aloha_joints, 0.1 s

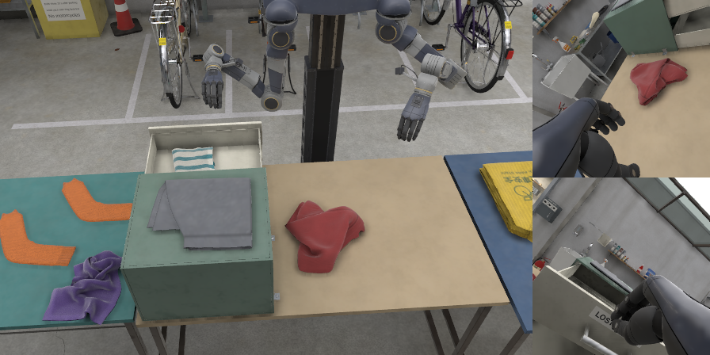R joints 94 11 5 115 85 -105 -56, 261 -460 1112, 66 0 -75, 75 0 66, 0, tips 15 42 124, 21 51 126, 4 50 125, -13 51 122, -28 53 110. L joints 62 60 -65 113 66 -85 1, 457 200 1100, 0 0 -100, -82 58 0, 59, tips 15 -10 124, 21 -84 125, 4 -84 126, -13 -85 122, -28 -87 110. Torso joints 679. Base. Camera 1723 -347 2181, -70 3 -71, 6 100 -2
[1.084, 1.039, -1.130, 1.967, 1.158, -1.487, 0.024, 0.62, 0.015, -0.010, 0.124, 0.021, -0.084, 0.125, 0.004, -0.084, 0.126, -0.013, -0.085, 0.122, -0.028, -0.087, 0.110, 1.648, 0.185, 0.092, 2.005, 1.489, -1.828, -0.977, 0.00, 0.015, 0.042, 0.124, 0.021, 0.051, 0.126, 0.004, 0.050, 0.125, -0.013, 0.051, 0.122, -0.028, 0.053, 0.110, 0.679, 0.000, 0.000, 0.000]

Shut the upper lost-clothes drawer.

[1.076, 1.054, -1.117, 1.968, 1.170, -1.496, 0.034, 0.62, 0.015, -0.009, 0.124, 0.021, -0.083, 0.125, 0.004, -0.084, 0.126, -0.013, -0.085, 0.122, -0.028, -0.087, 0.110, 1.650, 0.197, 0.089, 2.013, 1.493, -1.830, -0.956, 0.00, 0.015, 0.045, 0.123, 0.021, 0.049, 0.125, 0.004, 0.049, 0.125, -0.013, 0.051, 0.122, -0.028, 0.053, 0.110, 0.655, 0.000, 0.000, 0.000]
